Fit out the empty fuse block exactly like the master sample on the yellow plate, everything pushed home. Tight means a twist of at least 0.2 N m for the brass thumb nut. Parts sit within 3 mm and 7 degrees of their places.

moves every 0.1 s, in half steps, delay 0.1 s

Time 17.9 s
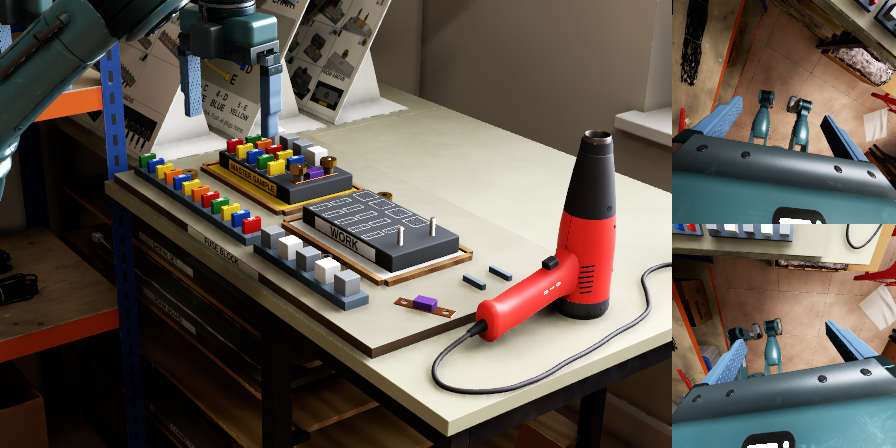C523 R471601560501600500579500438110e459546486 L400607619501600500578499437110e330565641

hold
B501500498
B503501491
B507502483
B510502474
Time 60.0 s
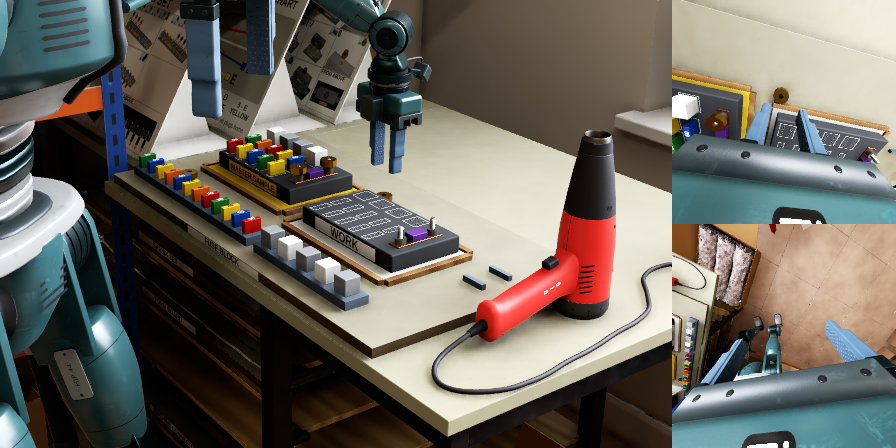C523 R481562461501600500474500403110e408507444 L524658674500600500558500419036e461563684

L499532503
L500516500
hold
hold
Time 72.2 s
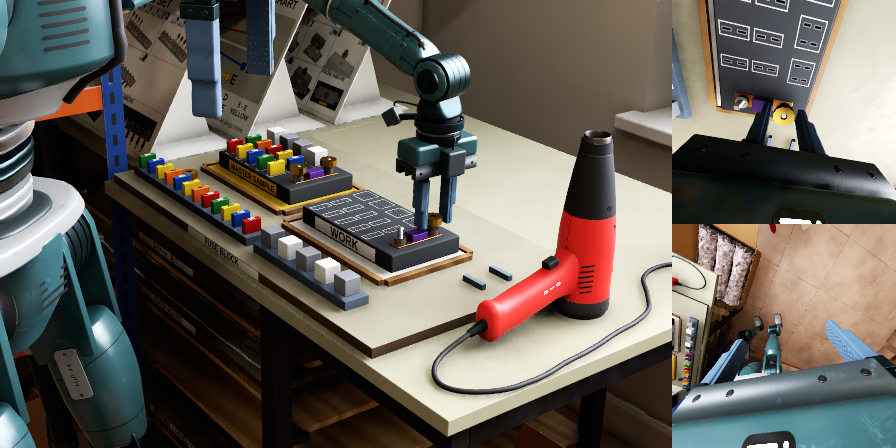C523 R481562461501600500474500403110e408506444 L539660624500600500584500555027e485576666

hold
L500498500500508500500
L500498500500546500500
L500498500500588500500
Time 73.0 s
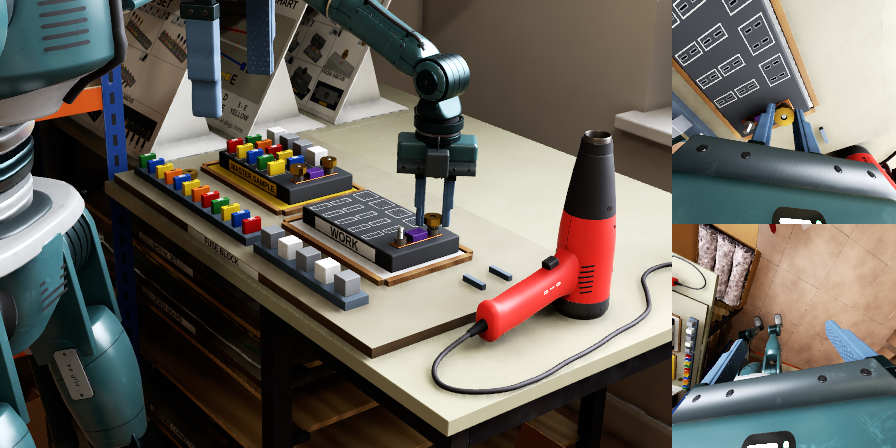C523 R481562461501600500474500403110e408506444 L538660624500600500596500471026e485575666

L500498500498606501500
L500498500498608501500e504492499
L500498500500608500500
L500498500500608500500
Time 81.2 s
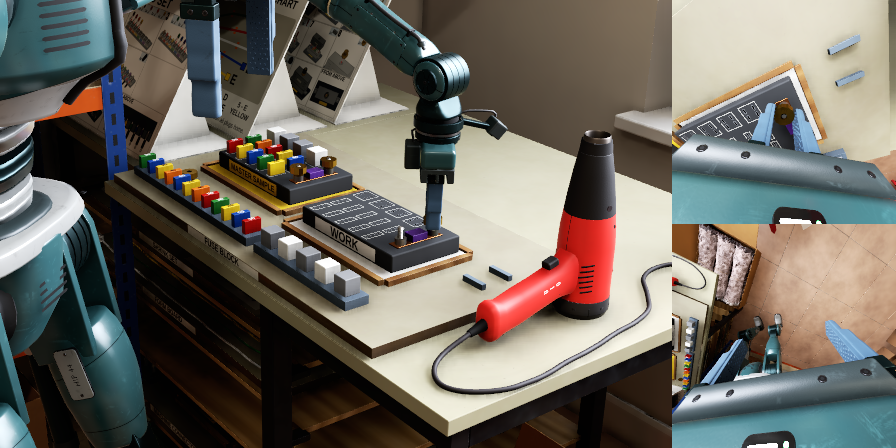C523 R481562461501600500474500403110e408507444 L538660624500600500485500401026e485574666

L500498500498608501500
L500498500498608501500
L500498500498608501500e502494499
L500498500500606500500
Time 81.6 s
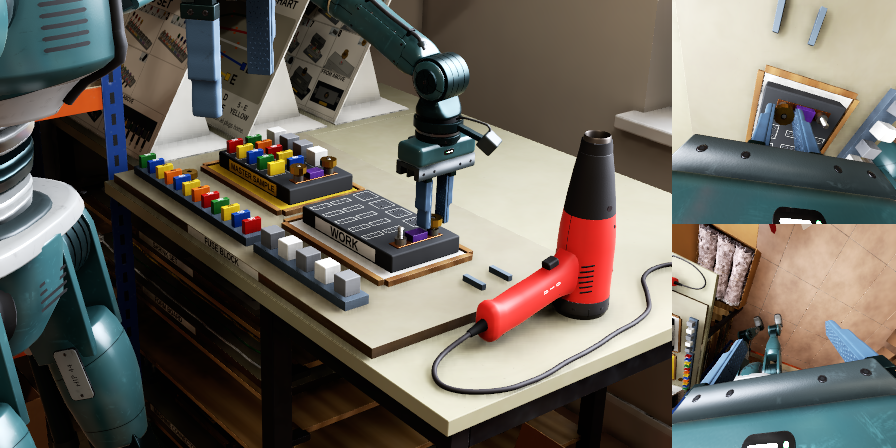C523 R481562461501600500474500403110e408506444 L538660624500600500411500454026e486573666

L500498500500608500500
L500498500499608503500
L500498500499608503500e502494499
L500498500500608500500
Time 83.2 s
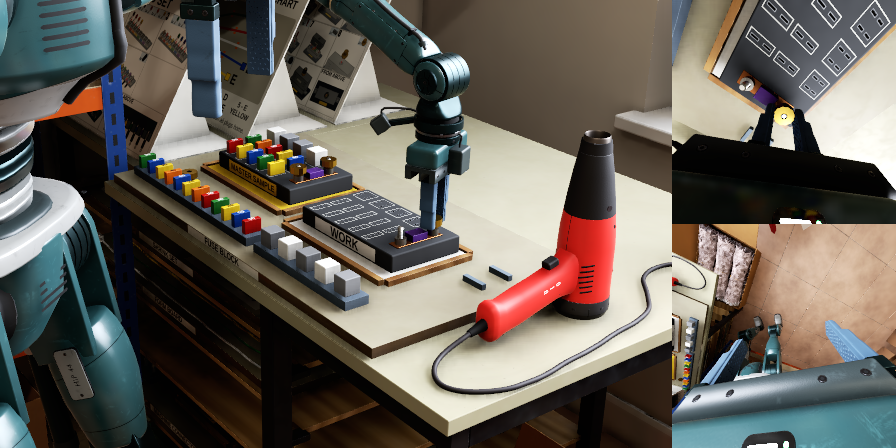C523 R481562461501600500474500403110e408507444 L538660624500600500549500587026e486572665

L501498502500498500509
hold
hold
L499500498500476500500
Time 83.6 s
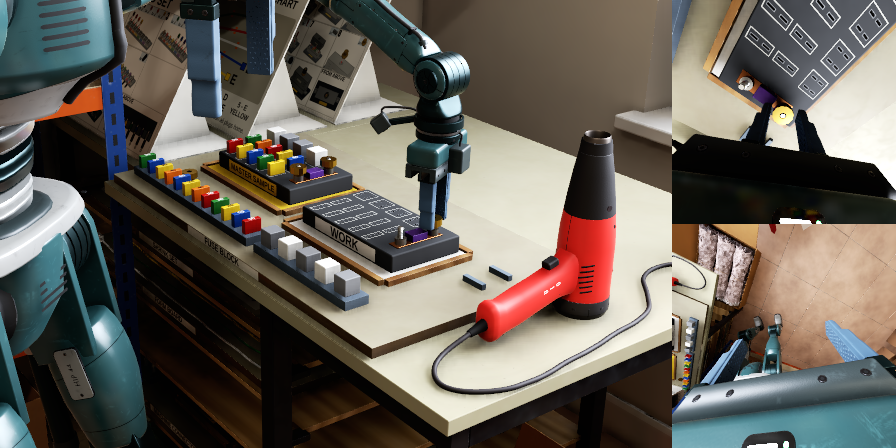C523 R481562461501600500474500403110e408507444 L539660624500600500548500588035e486571665

L499500498500432500500e502496499
L500500500502402499500
L500500500502392499500
L498502501500392500500
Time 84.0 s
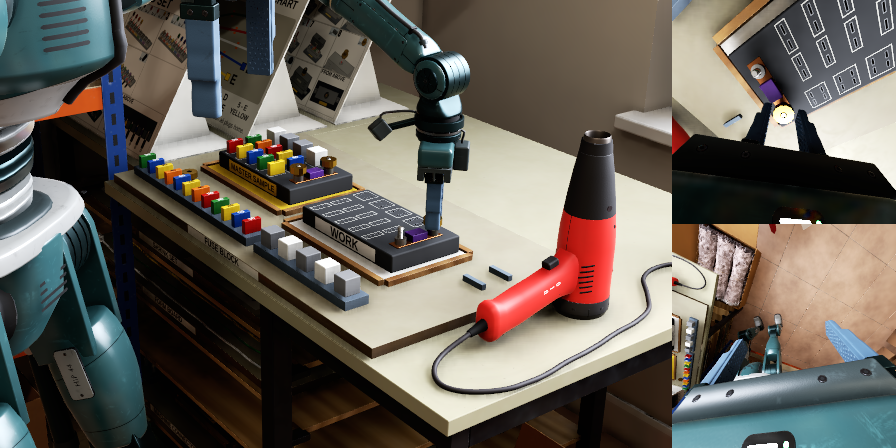C523 R481562461501600500474500403110e408507444 L539659624500600500495500600035e486572665

L500500500502392499500
L500500500502394499500e500498500
L499500498500392500500
L500500500500392500500
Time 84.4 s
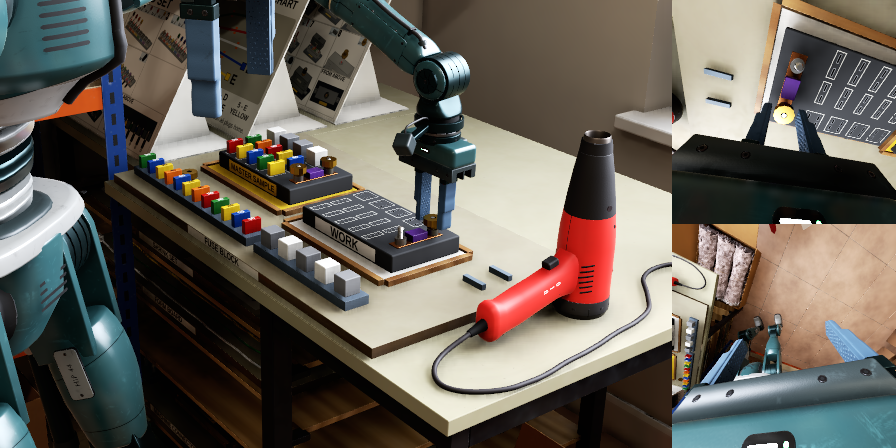C523 R481562461501600500474500403110e408506444 L539660624500600500424500565035e486572665

L500500500502390499500
L500500500502390499500e500500500
L500500500502392499500
L500500500500392500500
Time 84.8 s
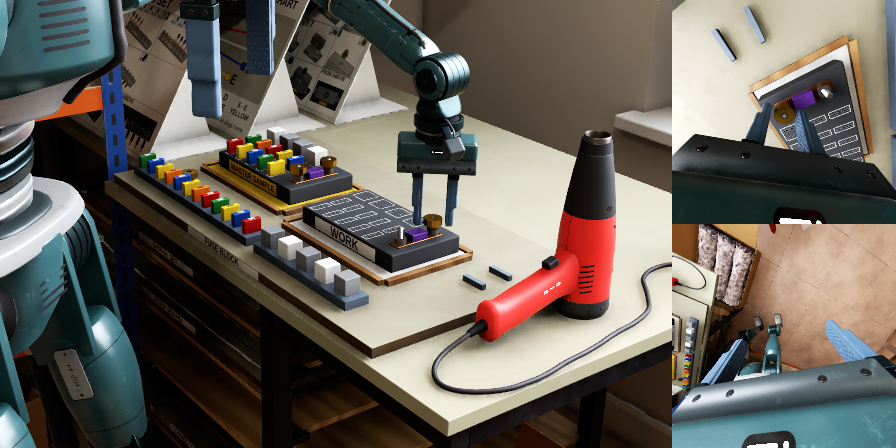C523 R481562461501600500474500403110e408507444 L538660624500600500401500486035e486573665

L500500500500394500500
L500500500502392499500e500498500
L500500500502392499500
L499500498500390500500
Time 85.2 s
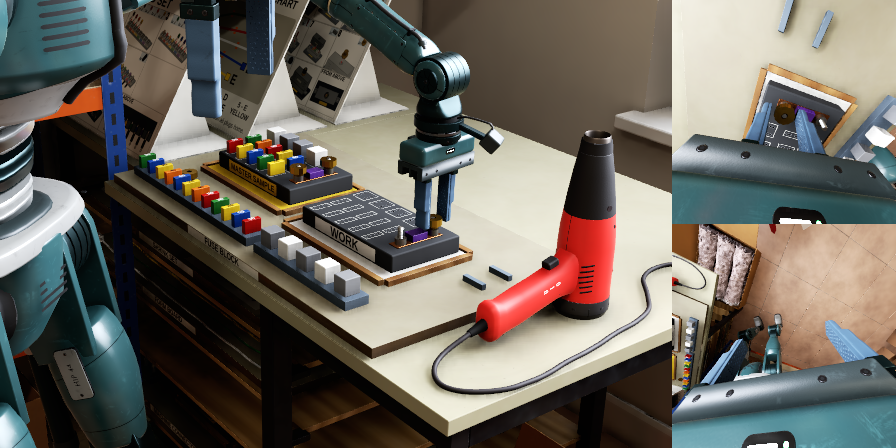C523 R481562461501600500474500403110e408506444 L539659624500600500443500418035e486573666

L498502501500392500500
L501500502502392499500
L500500500502392499500e502498499
L501500497500392500500
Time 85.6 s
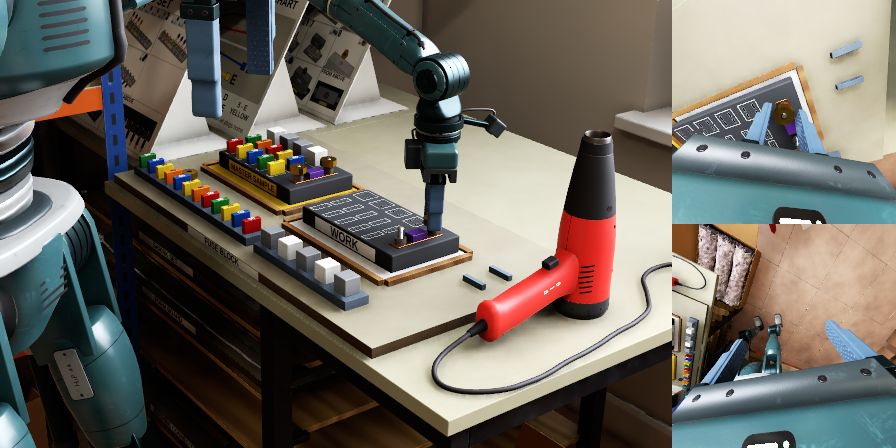C523 R481562461501600500474500403110e408506444 L538660624500600500512500401035e485574666

L501500497500390500500
L498500501502392499500
L498500501502394499500
L500500500502392499500e500498500
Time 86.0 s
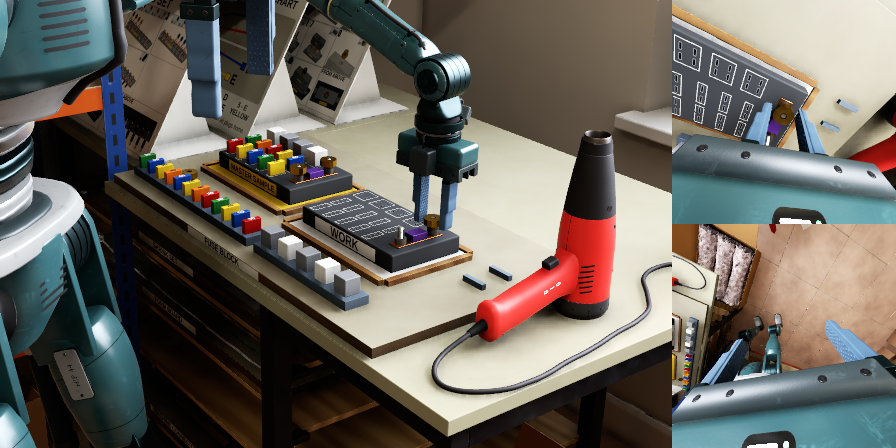C523 R481562461501600500474500403110e408507444 L538660624500600500586500450035e485575666

L500500500502390499500
L500500500500392500500
L500500500500394500500
L500500500502416499500
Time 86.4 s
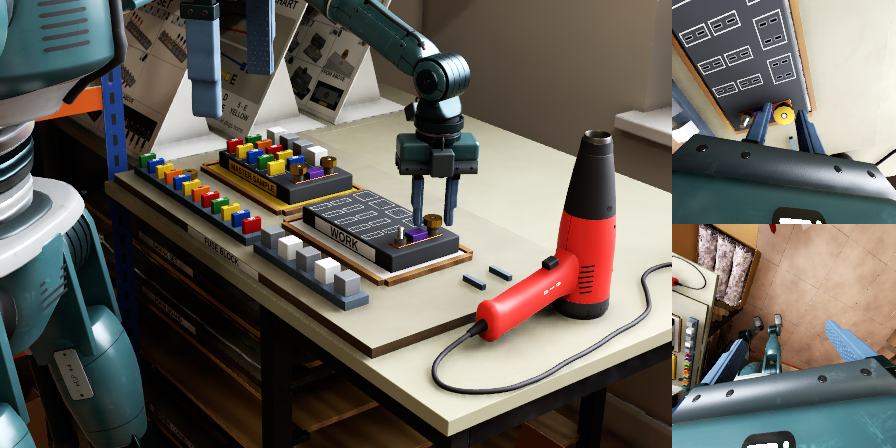C523 R481562461501600500474500403110e408507444 L538660624500600500595500530035e485576666

L500500500502460499500
hold
hold
L500500500500502500466
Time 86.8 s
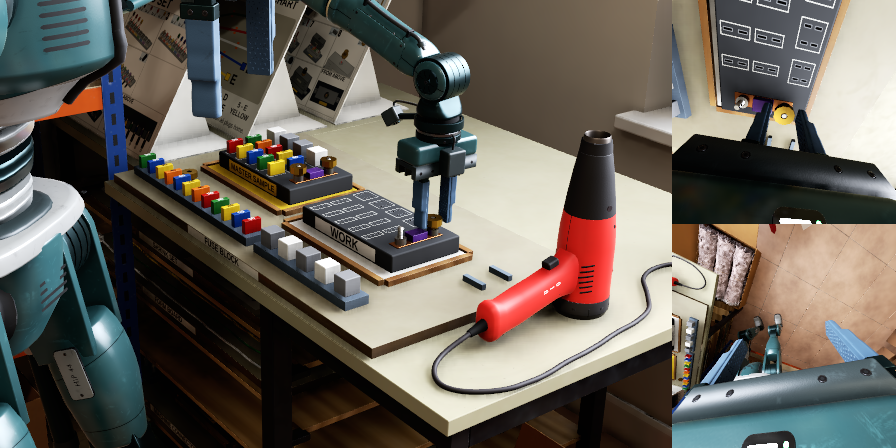C523 R481562461501600500474500403110e408507444 L538660624500600500583500555035e484576666

hold
hold
hold
hold
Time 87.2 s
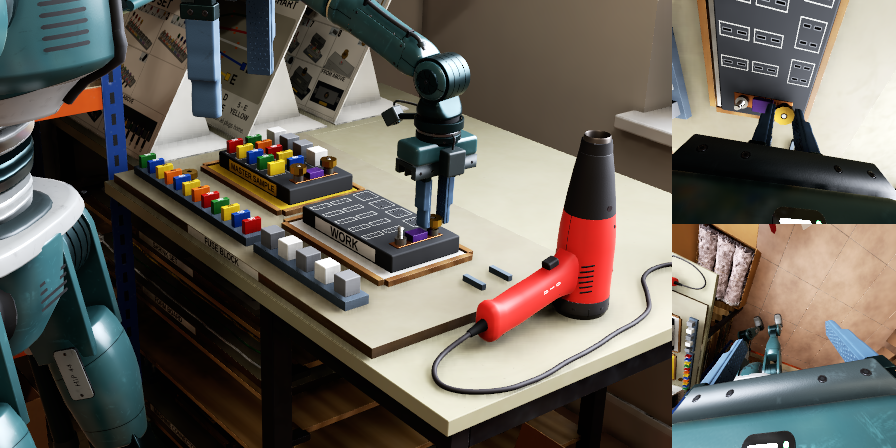C523 R481562461501600500474500403110e408507444 L538660624500600500584500555024e484576666

hold
L500500500500524500500e504492499
L500500500498568501500
L500500500498598501500
L500500500498606501500
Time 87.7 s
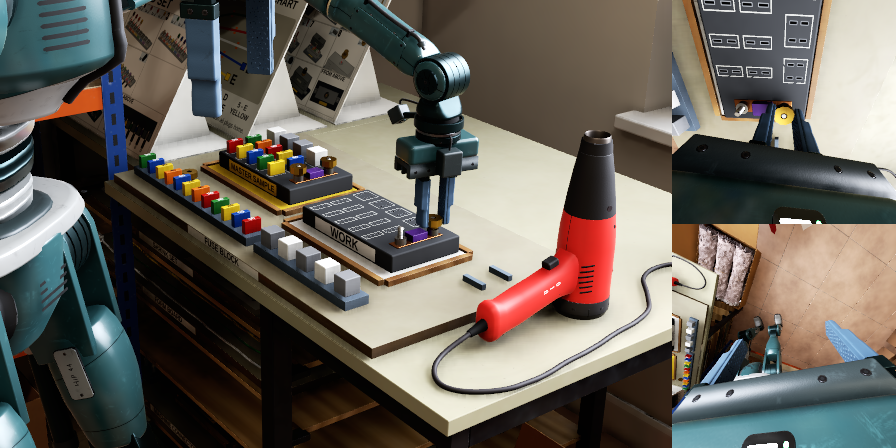C523 R481562461501600500474500403110e408506444 L538660624500600500597500524024e485575666

L500500500498608501500
L500500500498608501500e504494499
L500500500499606503500
L500500500499608503500
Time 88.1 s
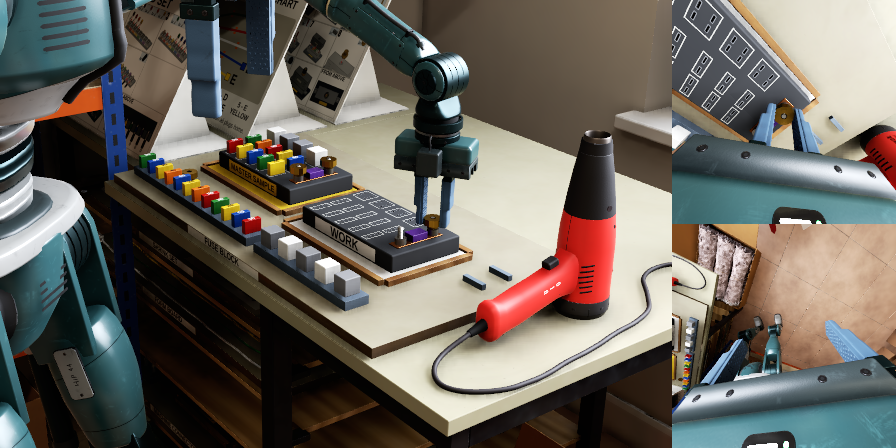C523 R481562461501600500474500403110e408506444 L538660624501600501583500445024e485574666

L500500500499608503500
L500498500499608503500
L500498500499610503500e504492499
L500498500498606501500
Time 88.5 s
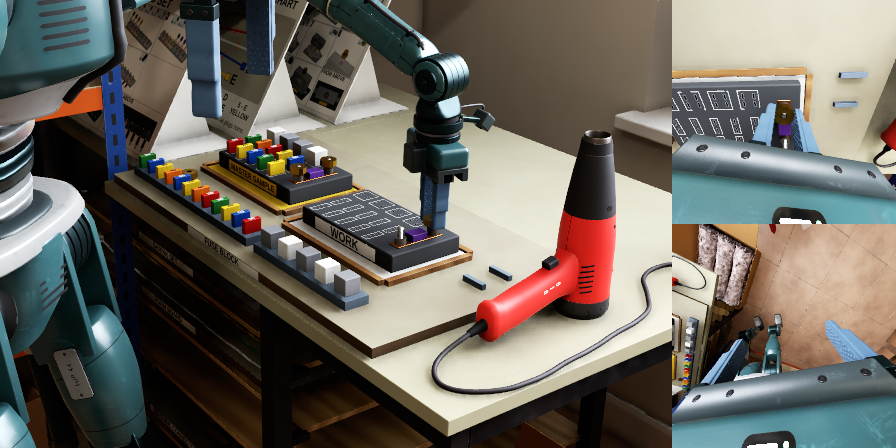C523 R481562461501600500474500403110e408506444 L538660624500600500525500403024e485574666

L500498500498608501500
L500498500498610501500
L500498500498608501500
L500498500498608501500e506492498
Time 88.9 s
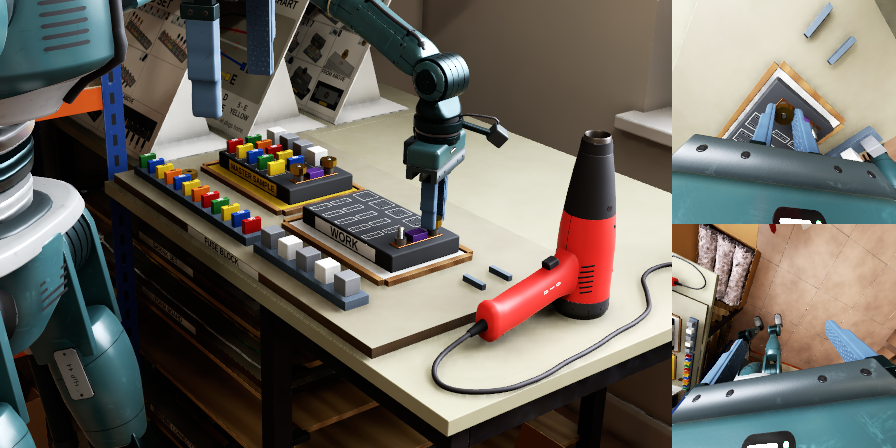C523 R481562461501600500474500403110e408506444 L538660624500600500438500422024e485574666

L500498500498606501500
L500498500499610503500
L500498500499610503500
L500498500498608501500
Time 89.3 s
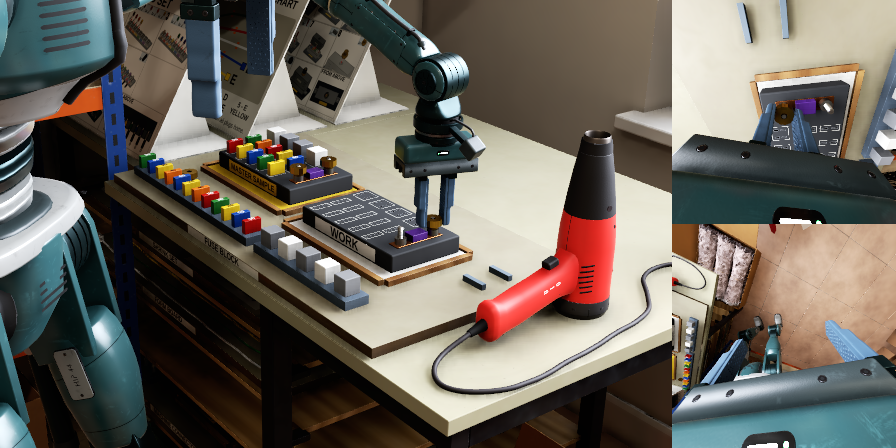C523 R481562461501600500474500403110e408507444 L538660624500600500400500493024e486573665

L500498500498608501500e504494499
L500498500498608501500
L500498500498608501500
L500498500500608500500
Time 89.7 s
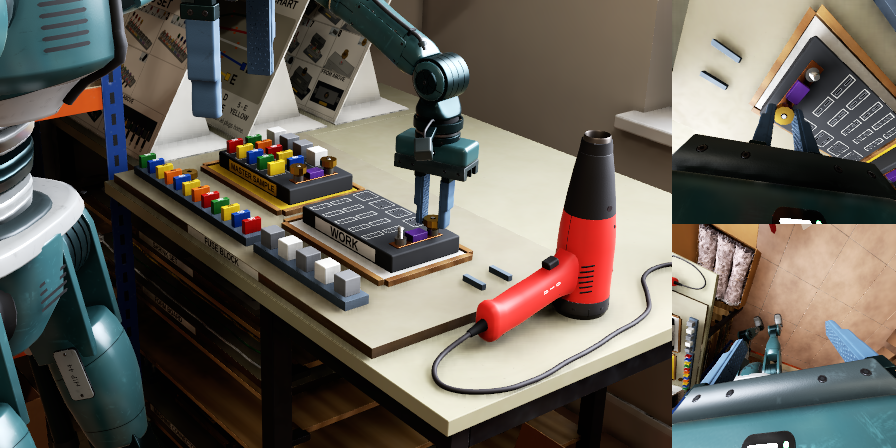C523 R481562461501600500474500403110e408507444 L538660624500600500427500568024e486572665

L500498500500608500500
L501498502498606501500e504492499
L501498502499610503500
L501498502500610500500
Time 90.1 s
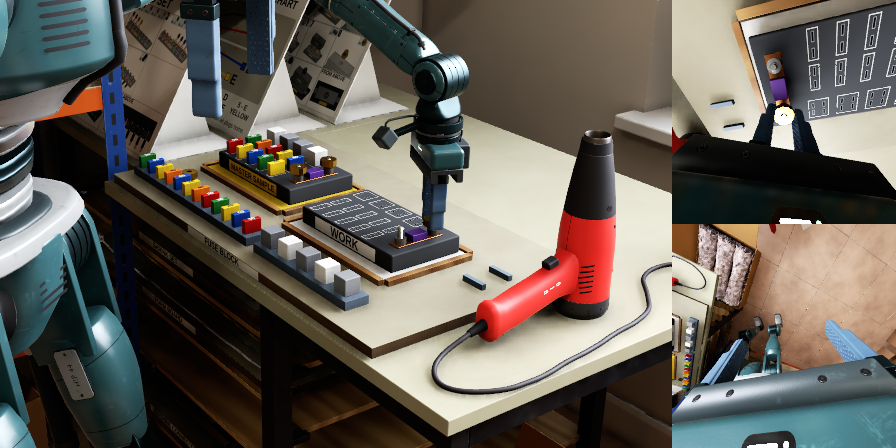C523 R481562461501600500474500403110e408507444 L538660624500600500501500600024e487571665

L501498502500582500500
L500498500500538500500
L500498500500510500500
hold
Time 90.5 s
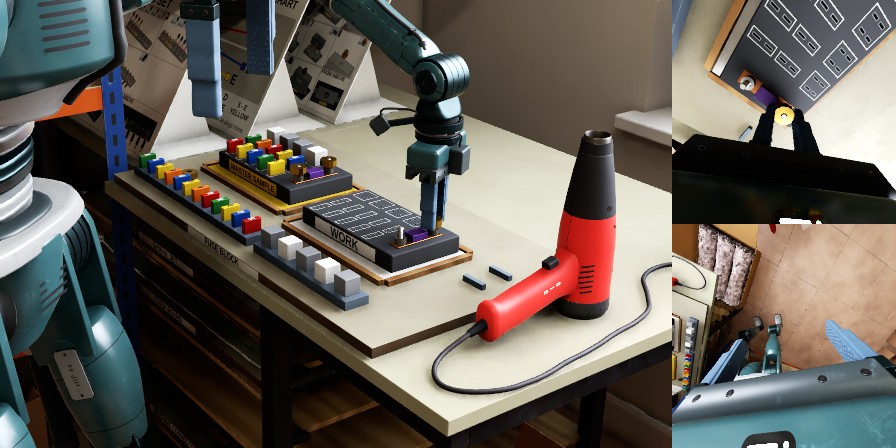C523 R481562461501600500474500403110e408507444 L538660624500600500548500588024e487571665

hold
hold
L501496502
hold
hold
L501496502500500500510
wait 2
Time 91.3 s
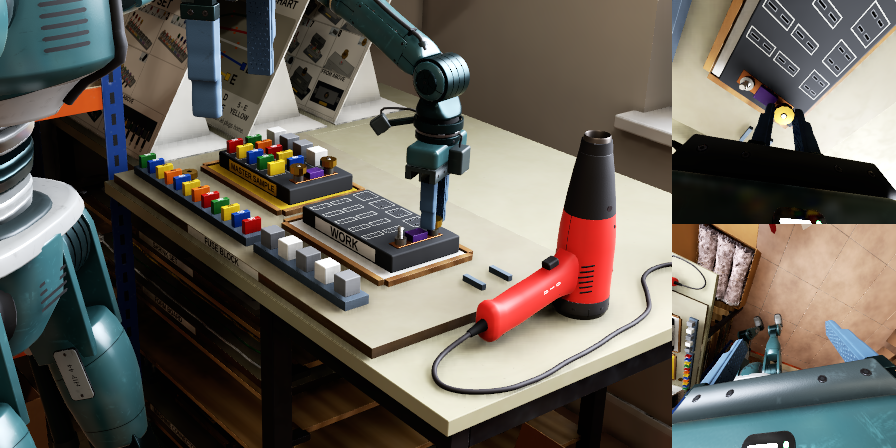C523 R481562461501600500474500403110e408507444 L539660624500600500548500588030e486571665

L499500498
L499500498500474500500
L500500500500430500500
L498500501500402500500e500500500
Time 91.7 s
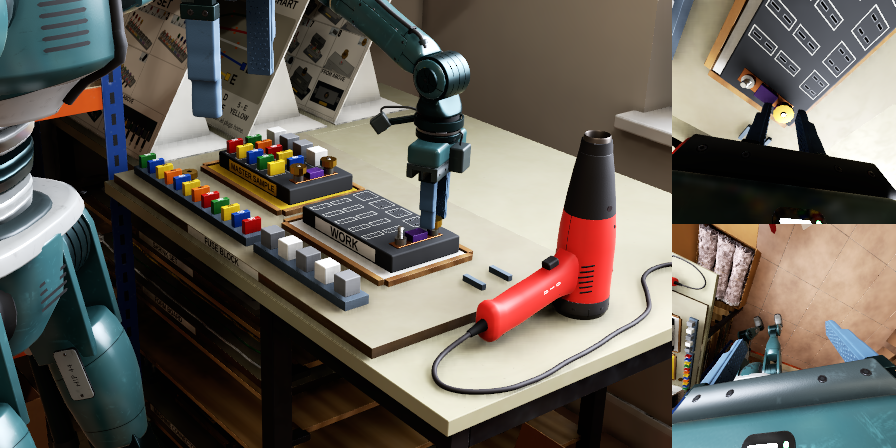C523 R481562461501600500474500403110e408507444 L538659624500600500534500594034e486572665

L500500500502394499500
L502500499502394499500
L500500500502392499500
L500500500502394499500e500498500
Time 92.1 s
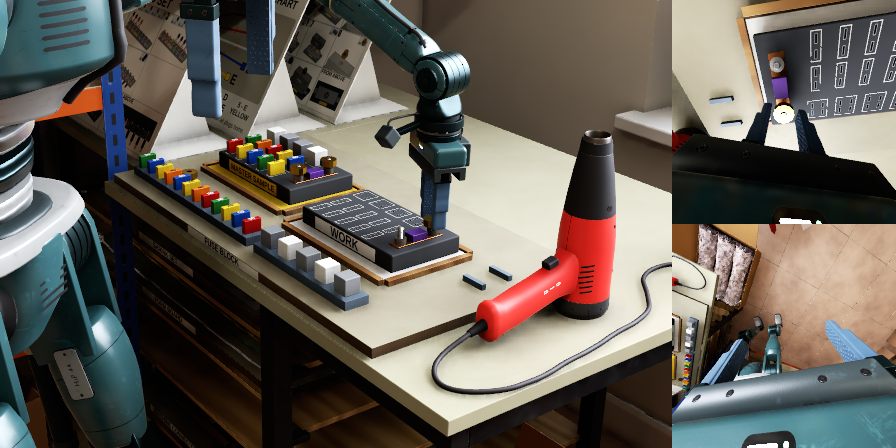C523 R481562461501600500474500403110e408507444 L539659624500600500455500589034e486572665

L500500500500392500500
L499500498500390500500
L498502501502392499500
L500500500502392499500e500498500
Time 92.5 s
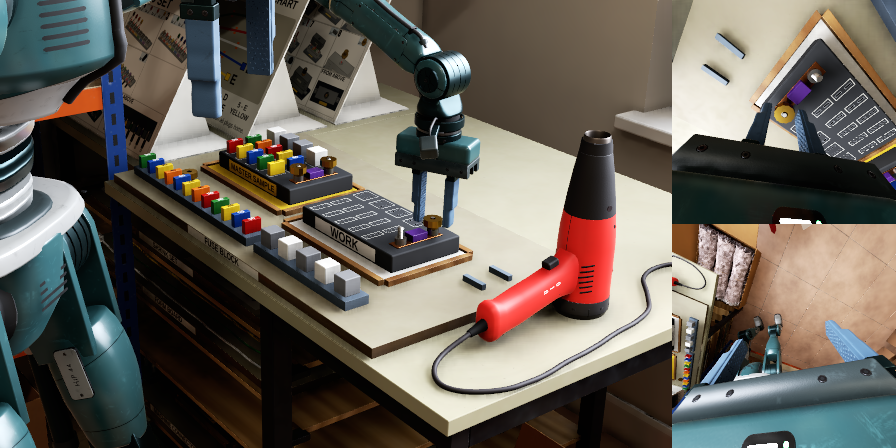C523 R481562461501600500474500403110e408506444 L538659624500600500404500527034e486573666

L500500500502394499500
L500500500502392499500
L500500500500392500500
L500500500500392500500
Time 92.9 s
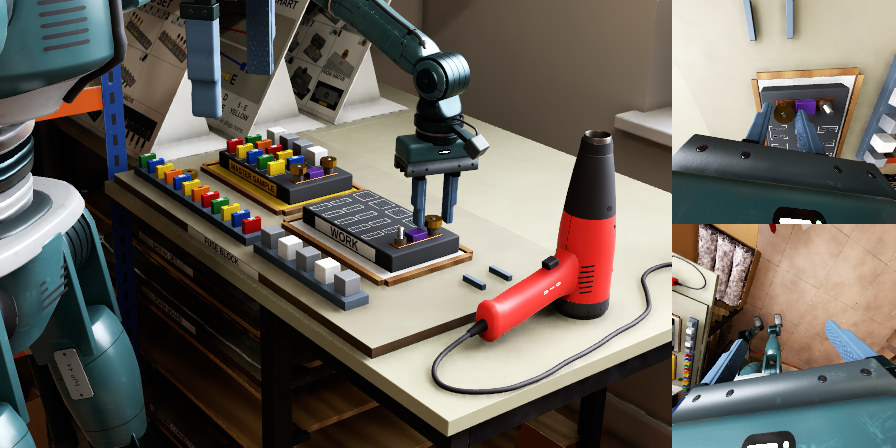C523 R481562461501600500474500403110e408506444 L538659624500600500410500457034e486573665

L500500500502392499500e502498499
L500500500502394499500
L499500498502392499500
L498500501502390499500
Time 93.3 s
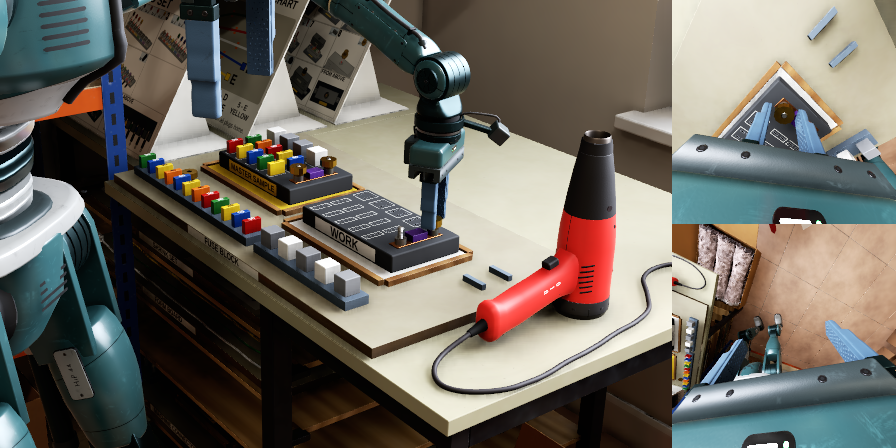C523 R481562461501600500474500403110e408507444 L538659624500600500480500402034e485574666

L502500499499390498500
L500500500500392500500e500500500
L500500500502392499500
L500500500502394499500
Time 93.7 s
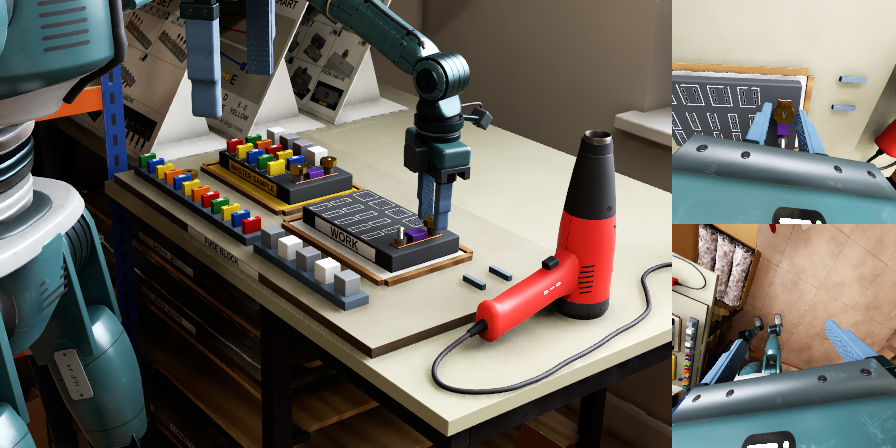C523 R481562461501600500474500403110e408506444 L539659624500600500559500419034e485574666

L500500500500390500500
L500500500502390499500e500498500
L500500500502394499500
L499500498502392499500
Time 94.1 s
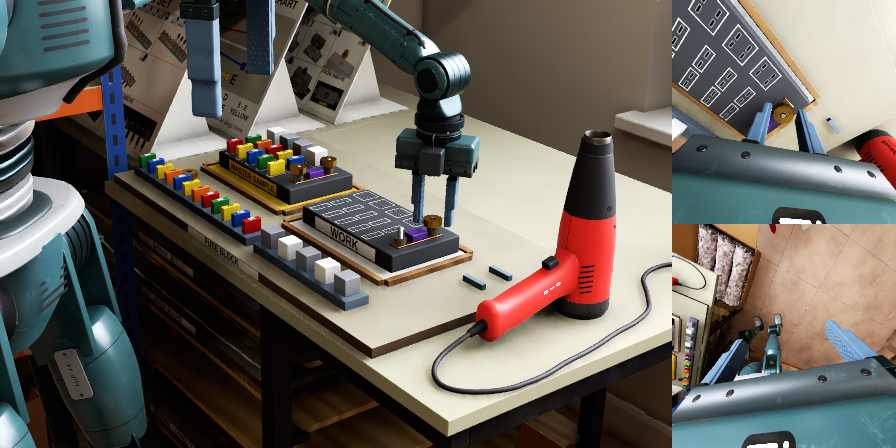C523 R481562461501600500474500403110e408506444 L538659624500600500598500478034e485575666

L498500501502392499500
L500500500500416500500
L502500499499460498500
hold
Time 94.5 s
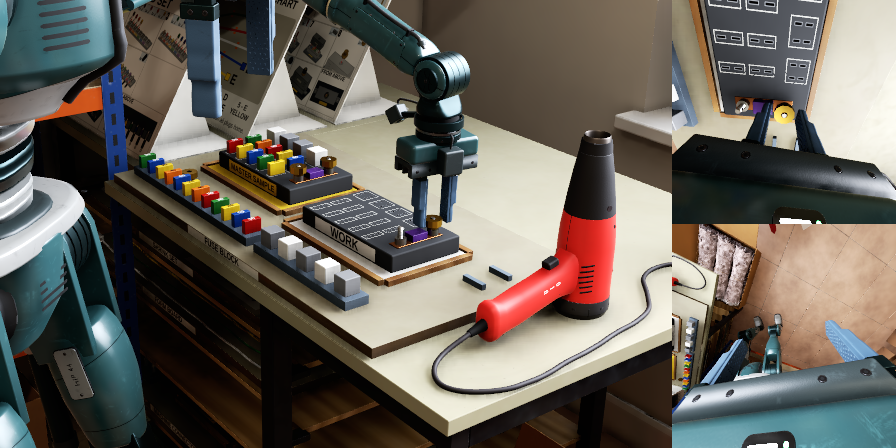C523 R481562461501600500474500403110e408506444 L539659624500600500586500551034e484576666

L500500500500500500500
L500500500500500500466
L500500500
hold
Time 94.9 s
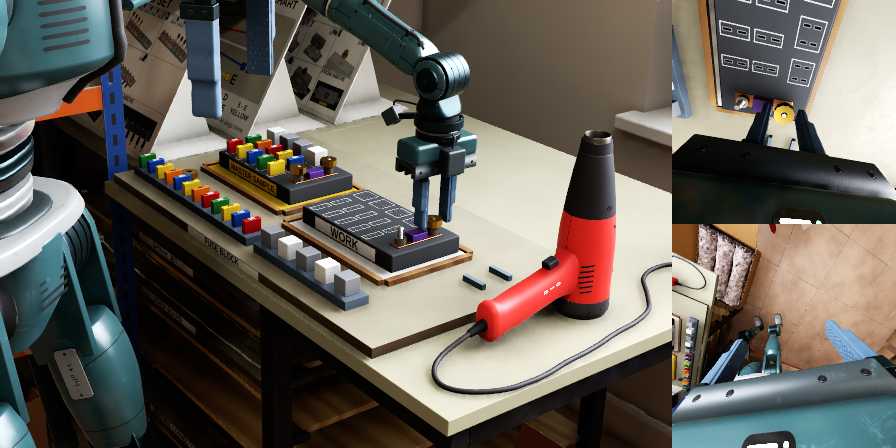C523 R481562461501600500474500403110e408506444 L539659624500600500583500555028e484576666

hold
L498500501500526500500e506494498
L498500501500570500500
L500500500499598503500
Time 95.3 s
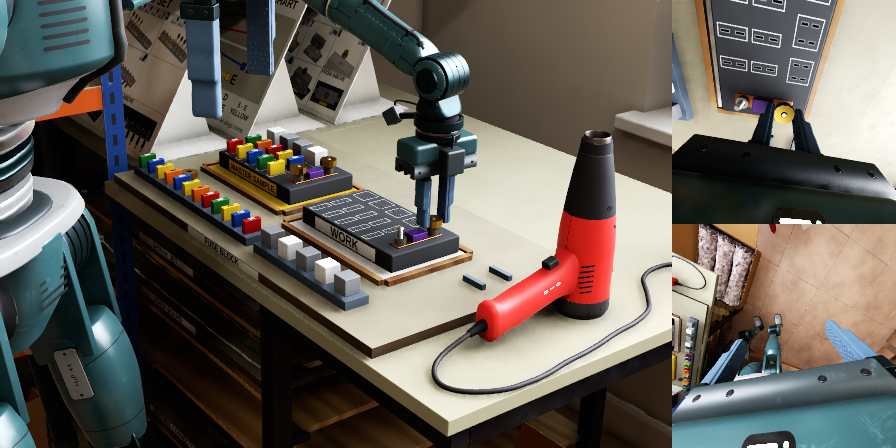C523 R481562461501600500474500403110e408507444 L539659624500600500591500542026e485575666

L501500502499606503500
L501500502498608501500
L501500502498608501500e504494499
L501500502500606500500
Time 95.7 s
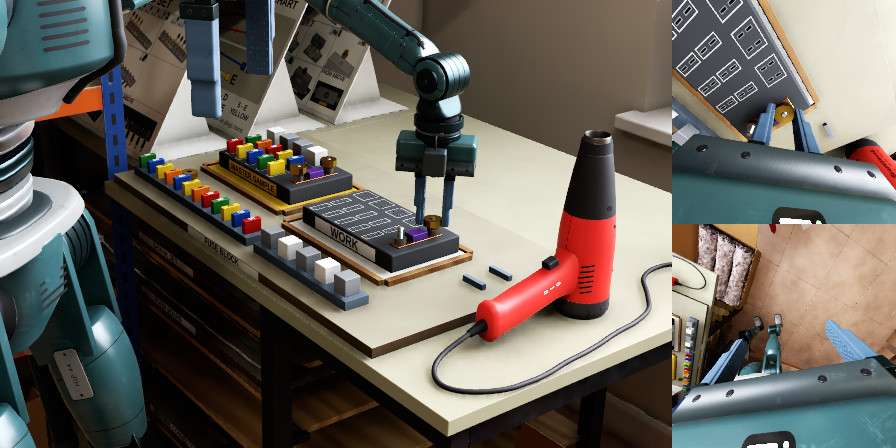C523 R481562461501600500474500403110e408506444 L538659624500600500593500462026e485575666

L501500502500608500500
L501500502498610501500
L503498501498606501500e504492499
L503498501500608500500
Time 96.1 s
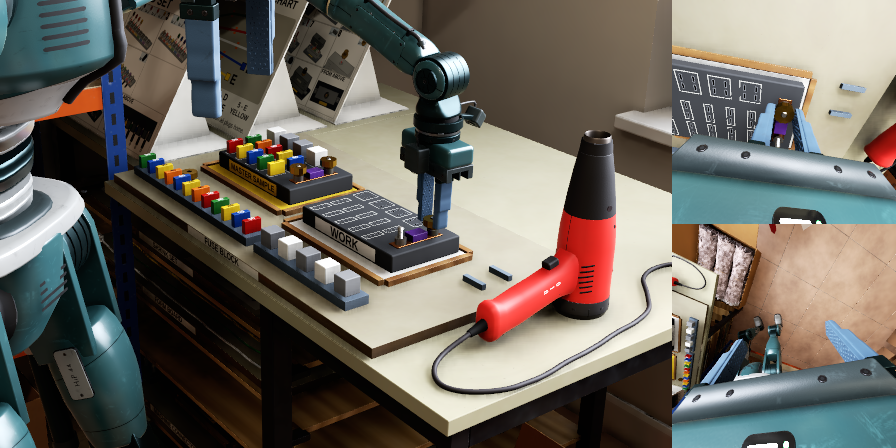C523 R481562461501600500474500403110e408506444 L538659624500600500535500406026e485574666

L503498501500608500500
L503498501498610501500
L502498499497608499500
L502498499497606499500e501492502
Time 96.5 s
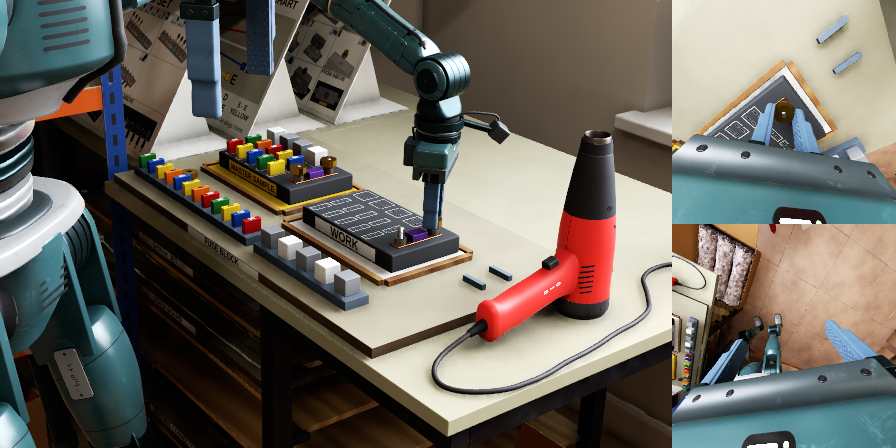C523 R481562461501600500474500403110e408506444 L538659624499600500455500411026e485574666

L502498499498608501500
L502498499500610500500
L502498499498608501500
L502498499498608501500e502492499
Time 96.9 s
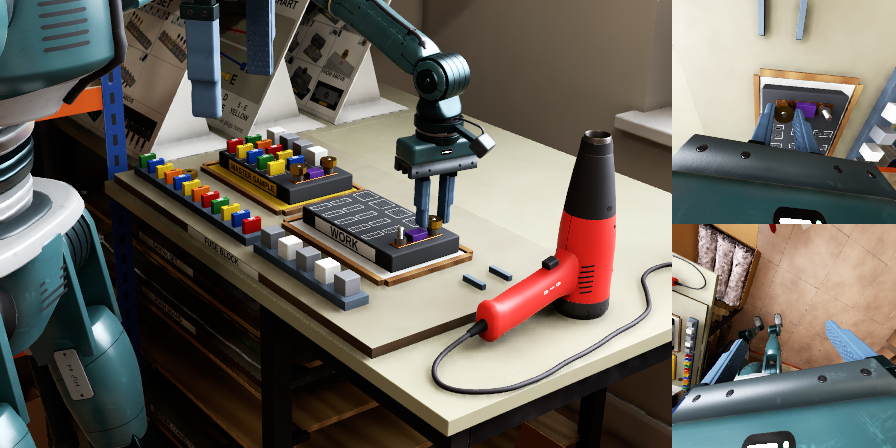C523 R481562461501600500474500403110e408507444 L538660624500600500407500463026e486573666

L502498499498608501500
L500498500498608501500
L500498500498608501500
L500498500498608501500
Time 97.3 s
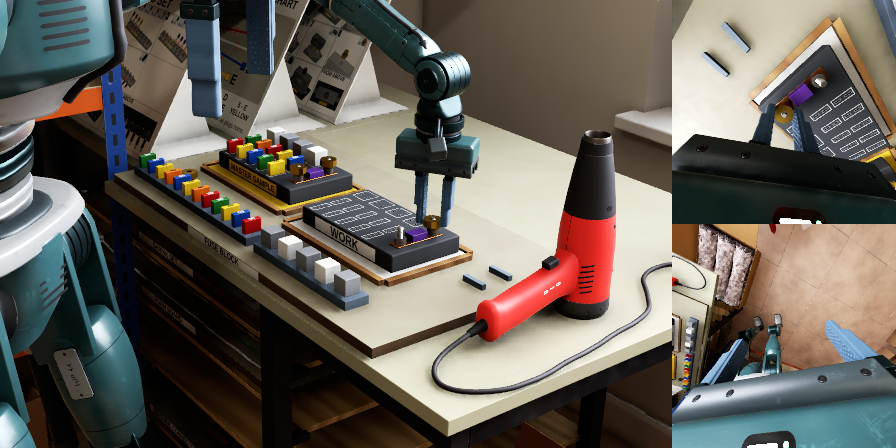C523 R481562461501600500474500403110e408506444 L538659624500600500414500552024e486572665

L500498500498610501500e504492499
L500500500500496500500
hold
hold
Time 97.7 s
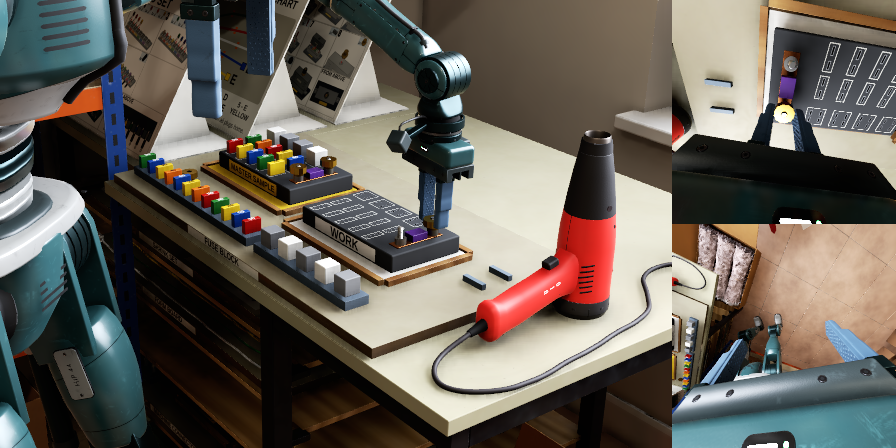C523 R481562461501600500474500403110e408506444 L539659624500600500439500579026e486572665

hold
hold
L500500500500504500500
L500500500500508500500
hold
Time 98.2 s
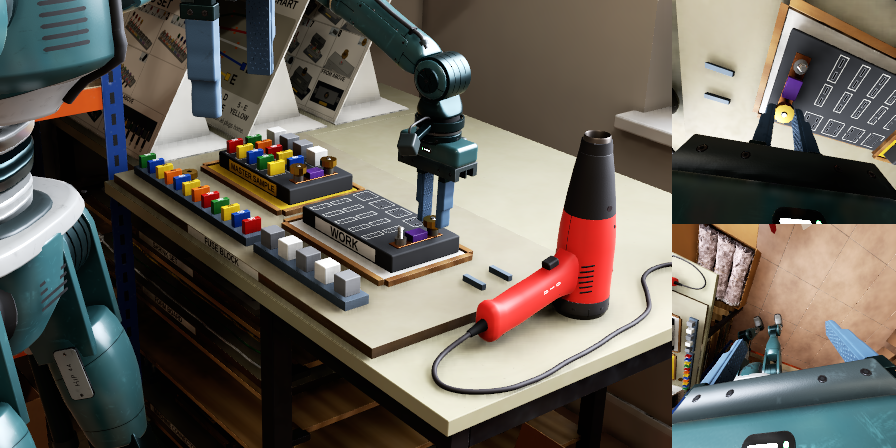C523 R481562461501600500474500403110e408506444 L539659624500600500433500575024e486572665

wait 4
L499502498
hold
hold
L499502498500510500500
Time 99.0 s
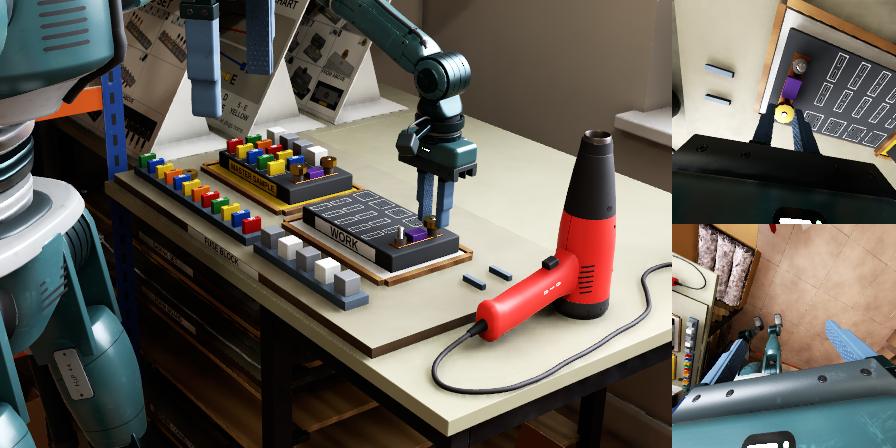C523 R481562461501600500474500403110e408506444 L539659624500600500435500576024e486572665

L499502498500516500500
L500502500500514500500
L500502500
hold
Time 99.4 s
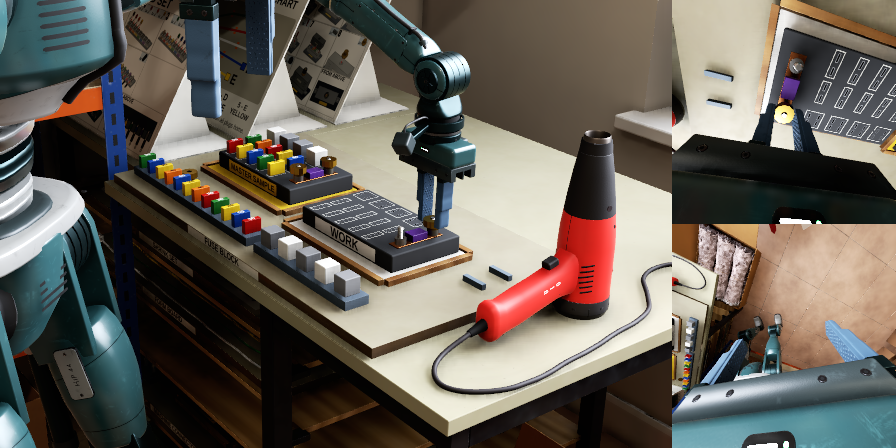C523 R481562461501600500474500403110e408506444 L539659624500600500440500580025e486572665

hold
L500502500500502500510
L500502500500502500509
hold
hold
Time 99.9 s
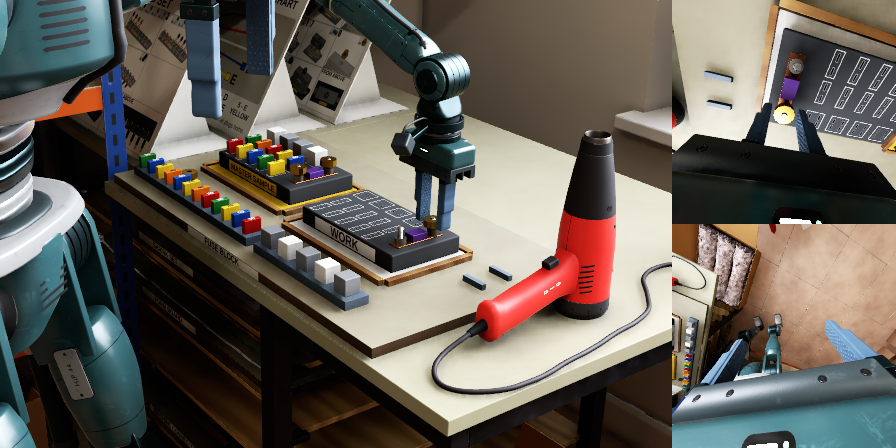C523 R481562461501600500474500403110e408506444 L539660624500600500441500580034e486572665

L500500500500478500500
L500500500500438500500
L500500500502412499500
L500500500502406499500
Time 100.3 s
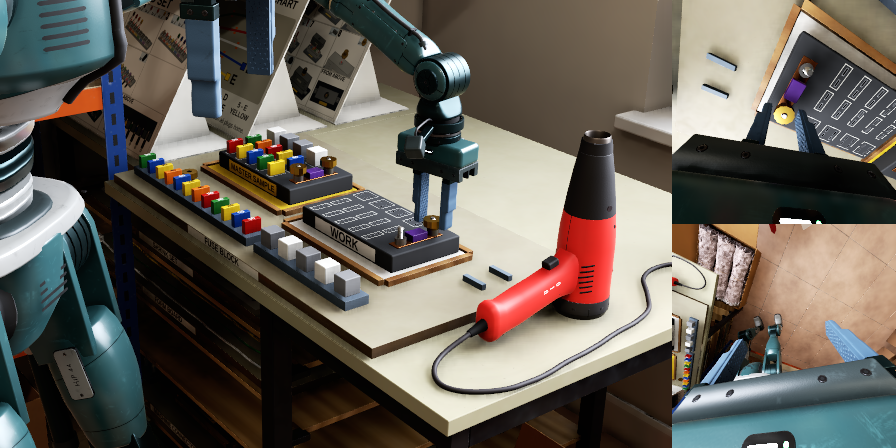C523 R481562461501600500474500403110e408506444 L539660624500600500414500551034e486573665

L500500500500404500500
L500500500500402500500
L500500500502404499500
L500498500502402499500e502498499
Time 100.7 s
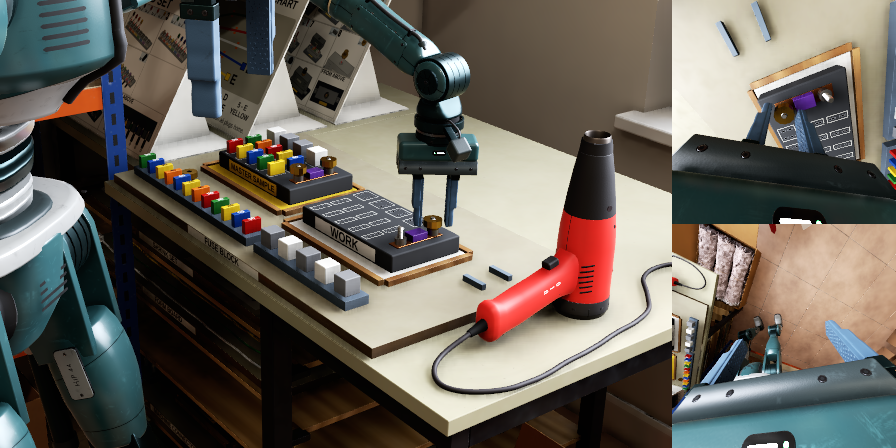C523 R481562461501600500474500403110e408506444 L539660624500600500402500480034e485574666

L500500500500402500500
L500500500500402500500
L498500501503402501500
L500500500503404501500
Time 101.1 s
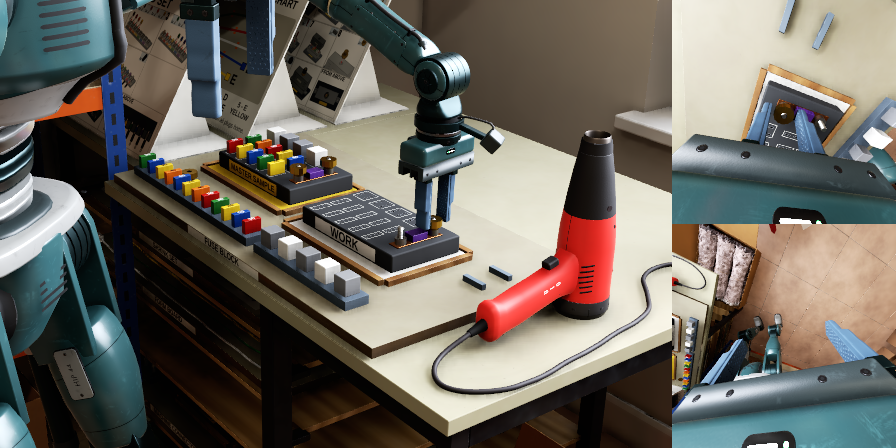C523 R481562461501600500474500403110e408507444 L538660624500600500435500424034e485574666

L502500499502404499500e500498500
L500500500502404499500
L500492500500426500500
L500478500500466500500
